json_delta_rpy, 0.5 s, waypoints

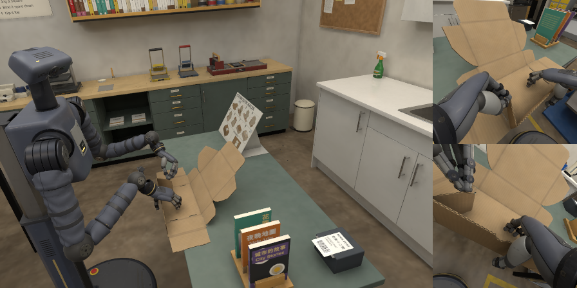R 399 -48 819, -2 12 -99, 100 0 -2, 73, tips 16 5 125, 21 91 126, 4 95 124, -13 90 122, -28 92 108. L 432 87 882, -28 -58 -77, -95 31 11, 0, tips 13 -44 122, 22 -50 125, 3 -51 126, -12 -50 121, -28 -52 109. Base. Camera 390 -1094 1664, 22 86 -47, 96 -27 -6

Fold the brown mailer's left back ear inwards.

{"right": {"position": {"x": -2.8, "y": -2.0, "z": -11.9}, "rotation": {"roll": -0.2, "pitch": 2.3, "yaw": -0.2}, "grip": 0.72, "thumb": {"thumb_x": 0.0, "thumb_y": 2.0, "thumb_z": 0.0}, "index": {"index_x": 0.0, "index_y": -1.1, "index_z": 0.0}, "middle": {"middle_x": 0.1, "middle_y": -3.9, "middle_z": 2.0}, "ring": {"ring_x": 0.0, "ring_y": -0.2, "ring_z": 0.0}, "little": {"little_x": 0.0, "little_y": -2.0, "little_z": 1.0}}, "left": {"position": {"x": 45.5, "y": 82.2, "z": 14.7}, "rotation": {"roll": -3.9, "pitch": -8.3, "yaw": 18.1}, "thumb": {"thumb_x": 1.7, "thumb_y": -2.6, "thumb_z": -0.9}, "index": {"index_x": -0.8, "index_y": 3.3, "index_z": -1.4}, "middle": {"middle_x": 0.6, "middle_y": 2.4, "middle_z": -1.5}, "ring": {"ring_x": 0.0, "ring_y": 0.3, "ring_z": -0.1}, "little": {"little_x": -0.1, "little_y": -0.4, "little_z": 0.0}}}
